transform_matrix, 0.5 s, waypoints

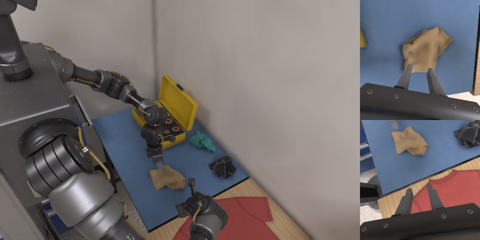R 434 -218 140, 18 50 -85, 97 -20 9, 34. L 451 55 97, 11 -9 -99, -35 -94 4, 35. Base. Camera 88 -672 1072, 41 64 -65, 85 -52 3
right matrix: 0.127 0.975 0.184 0.434 0.842 -0.204 0.499 -0.218 0.524 0.091 -0.847 0.140; gripper: 0.034
left matrix: 0.931 -0.349 0.106 0.451 -0.341 -0.936 -0.086 0.055 0.130 0.044 -0.991 0.097; gripper: 0.035
base: 0.000 0.000 0.000

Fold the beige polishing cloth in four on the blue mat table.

right matrix: 0.127 0.975 0.184 0.434 0.842 -0.204 0.499 -0.219 0.524 0.091 -0.847 0.140
left matrix: 0.614 -0.789 0.014 0.413 -0.789 -0.614 -0.009 0.009 0.016 -0.005 -1.000 0.051
